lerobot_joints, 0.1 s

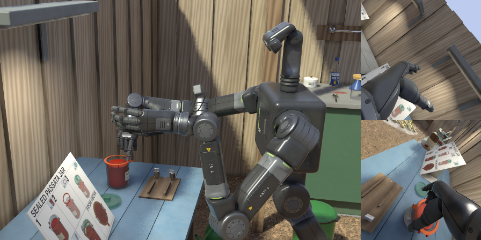R joints 63 35 -45 57 90 -87 -69, 564 -259 993, 0 0 -100, 16 99 0, 71, tips 15 -12 123, 15 105 124, 6 43 74, -10 40 66, -21 39 60. L joints 37 17 12 131 30 -75 94, 499 251 1349, 69 -72 10, -73 -69 2, 96, tips 15 12 123, 21 -106 124, 4 -106 125, -13 -107 122, -28 -104 102. Torso joints 380. Base. Camera 368 1409 1692, 0 -95 -31, -100 0 2
{"right_j1.pos": 62.8, "right_j2.pos": 35.3, "right_j3.pos": -44.7, "right_j4.pos": 57.5, "right_j5.pos": 90.4, "right_j6.pos": -86.5, "right_j7.pos": -68.5, "right_grip.pos": 74, "right_thumb_x.pos": 15.2, "right_thumb_y.pos": -11.6, "right_thumb_z.pos": 122.9, "right_index_x.pos": 15.1, "right_index_y.pos": 105.3, "right_index_z.pos": 123.8, "right_middle_x.pos": 6.4, "right_middle_y.pos": 43.2, "right_middle_z.pos": 74.4, "right_ring_x.pos": -9.9, "right_ring_y.pos": 40.4, "right_ring_z.pos": 66.0, "right_little_x.pos": -21.1, "right_little_y.pos": 39.0, "right_little_z.pos": 59.6, "left_j1.pos": 37.0, "left_j2.pos": 16.6, "left_j3.pos": 12.4, "left_j4.pos": 130.9, "left_j5.pos": 29.7, "left_j6.pos": -75.0, "left_j7.pos": 94.3, "left_grip.pos": 100, "left_thumb_x.pos": 15.0, "left_thumb_y.pos": 12.0, "left_thumb_z.pos": 123.1, "left_index_x.pos": 21.1, "left_index_y.pos": -105.7, "left_index_z.pos": 124.2, "left_middle_x.pos": 3.9, "left_middle_y.pos": -106.2, "left_middle_z.pos": 125.3, "left_ring_x.pos": -12.6, "left_ring_y.pos": -106.9, "left_ring_z.pos": 121.5, "left_little_x.pos": -28.2, "left_little_y.pos": -104.4, "left_little_z.pos": 102.2, "t1.pos": 380.4, "forward.pos": 0.0, "left.pos": 0.0, "turn_left.pos": 0.0}

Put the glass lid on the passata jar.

{"right_j1.pos": 62.5, "right_j2.pos": 35.7, "right_j3.pos": -44.0, "right_j4.pos": 58.4, "right_j5.pos": 90.8, "right_j6.pos": -85.9, "right_j7.pos": -66.2, "right_grip.pos": 60, "right_thumb_x.pos": 15.2, "right_thumb_y.pos": 1.4, "right_thumb_z.pos": 123.9, "right_index_x.pos": 15.1, "right_index_y.pos": 97.3, "right_index_z.pos": 124.8, "right_middle_x.pos": 6.4, "right_middle_y.pos": 43.2, "right_middle_z.pos": 74.1, "right_ring_x.pos": -9.9, "right_ring_y.pos": 40.4, "right_ring_z.pos": 65.2, "right_little_x.pos": -20.8, "right_little_y.pos": 38.9, "right_little_z.pos": 59.7, "left_j1.pos": 37.0, "left_j2.pos": 16.6, "left_j3.pos": 12.4, "left_j4.pos": 130.9, "left_j5.pos": 29.7, "left_j6.pos": -75.0, "left_j7.pos": 94.3, "left_grip.pos": 100, "left_thumb_x.pos": 15.0, "left_thumb_y.pos": 11.9, "left_thumb_z.pos": 123.1, "left_index_x.pos": 21.1, "left_index_y.pos": -105.6, "left_index_z.pos": 124.2, "left_middle_x.pos": 3.9, "left_middle_y.pos": -106.2, "left_middle_z.pos": 125.3, "left_ring_x.pos": -12.6, "left_ring_y.pos": -106.9, "left_ring_z.pos": 121.5, "left_little_x.pos": -28.2, "left_little_y.pos": -104.4, "left_little_z.pos": 102.2, "t1.pos": 380.4, "forward.pos": 0.0, "left.pos": 0.0, "turn_left.pos": 0.0}
